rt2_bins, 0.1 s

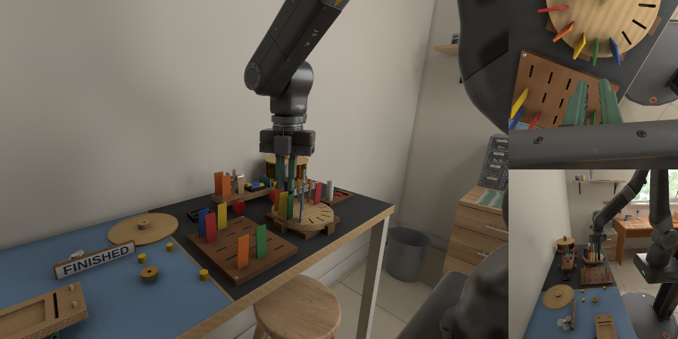R 469 -54 927, 0 0 -100, -88 -48 0, 13. Base. Camera 93 339 1117, 75 -60 -28, -63 -78 0

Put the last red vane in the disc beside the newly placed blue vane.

0 135 147 128 128 128 115 218 128 128 128
